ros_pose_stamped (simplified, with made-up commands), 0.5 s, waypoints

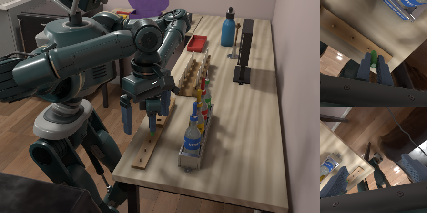R 402 -389 344, 0 0 -100, -50 -86 0, 110. L 332 -95 127, 0 0 -100, 41 -91 1, 13. Base. Camera 604 -1051 773, -22 84 -49, 97 26 2
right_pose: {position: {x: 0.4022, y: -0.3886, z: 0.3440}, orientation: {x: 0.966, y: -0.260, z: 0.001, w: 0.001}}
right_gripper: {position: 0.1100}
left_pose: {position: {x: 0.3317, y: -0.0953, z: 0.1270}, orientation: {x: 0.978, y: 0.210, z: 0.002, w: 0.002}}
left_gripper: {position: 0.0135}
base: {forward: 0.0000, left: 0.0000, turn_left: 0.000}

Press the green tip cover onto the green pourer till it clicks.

right_pose: {position: {x: 0.4022, y: -0.3885, z: 0.3441}, orientation: {x: 0.966, y: -0.260, z: 0.001, w: 0.001}}
left_pose: {position: {x: 0.3782, y: 0.0097, z: 0.1851}, orientation: {x: 0.978, y: 0.210, z: 0.001, w: 0.000}}
left_gripper: {position: 0.0000}
